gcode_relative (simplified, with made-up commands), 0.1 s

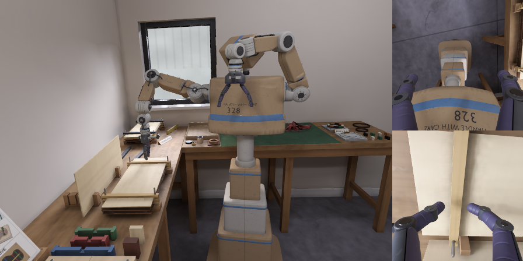R 118 -589 114, 3 0 -100, 98 18 3, 36, tips 0 -29 146, 0 23 146. L 279 -51 465, 0 0 -100, 0 -100 0, 126, tips 0 75 146, 0 -74 147. Base. Camera 1427 5 688, -94 -20 -29, -20 98 -5

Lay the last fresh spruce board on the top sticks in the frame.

T1 G91 G1 X12.2 Y-8.8 Z12.2 A-1.3 B-1.3 C4.8 S31.0
T1 M100 (thumb) 0.0 1.6 -0.2
